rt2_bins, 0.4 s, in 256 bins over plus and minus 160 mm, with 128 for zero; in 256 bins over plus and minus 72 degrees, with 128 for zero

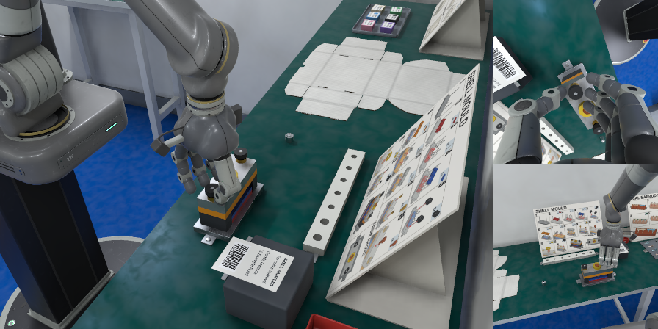R 483 10 114, -7 4 -100, -89 45 8, 32, tips 0 -29 176, 30 27 178, 0 27 178, -30 27 178. Camera 870 -525 670, -40 68 -61, 88 47 -5

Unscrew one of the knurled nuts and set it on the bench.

0 127 128 129 128 128 59 201 128 128 128 128 128 128 128 128 128 128 128 128
